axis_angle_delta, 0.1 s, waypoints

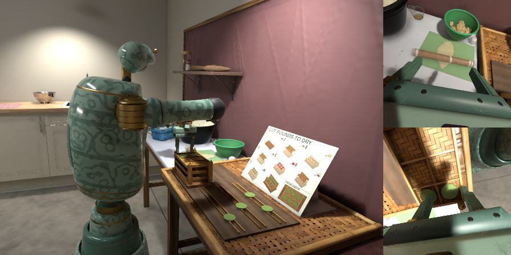R 374 74 172, -1 -2 -100, -100 0 1, 66. L 461 403 203, 77 4 -64, 5 -100 -1, 110. Base. Camera -45 -1102 563, 35 91 -21, 93 -35 3

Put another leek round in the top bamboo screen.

right position: 2.1 -3.6 1.6; rotation: 0.19 -0.97 0.17 0.2
left position: 0.0 0.0 0.1; rotation: -0.05 0.02 -1.00 0.5
base: 0.0 -0.1 0.0
